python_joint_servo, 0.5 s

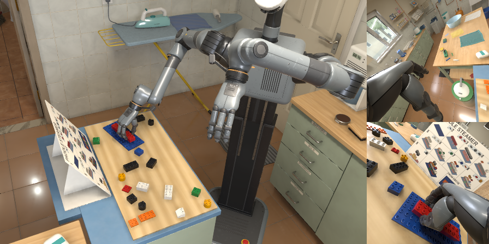R joints -59 49 9 112 20 -21 46, 235 -554 46, 1 2 -100, 89 -46 0, 25, tips 18 25 124, 25 67 125, 6 66 124, -14 43 56. L joints 104 40 -62 75 -107 91 -124, 592 -44 539, 0 0 -100, -100 0 0, 96, tips 17 13 122, 29 -106 123, 6 -107 125, -18 -107 121. Torso joints 830. Camera 1415 114 1191, -75 -25 -62, -35 93 5
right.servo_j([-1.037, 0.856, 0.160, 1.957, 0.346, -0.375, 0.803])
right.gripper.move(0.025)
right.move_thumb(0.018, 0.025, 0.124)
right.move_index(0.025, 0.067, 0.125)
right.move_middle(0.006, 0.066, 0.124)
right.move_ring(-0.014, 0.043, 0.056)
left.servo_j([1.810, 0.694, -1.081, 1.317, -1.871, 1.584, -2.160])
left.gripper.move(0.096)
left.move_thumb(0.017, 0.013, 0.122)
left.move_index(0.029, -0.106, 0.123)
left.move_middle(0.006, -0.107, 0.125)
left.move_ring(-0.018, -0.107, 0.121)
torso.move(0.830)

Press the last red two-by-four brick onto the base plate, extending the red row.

right.servo_j([-1.022, 0.844, 0.151, 1.940, 0.338, -0.366, 0.797])
right.gripper.move(0.011)
right.move_thumb(0.021, 0.057, 0.113)
right.move_index(0.024, 0.050, 0.120)
right.move_middle(0.006, 0.052, 0.118)
right.move_ring(-0.014, 0.043, 0.057)
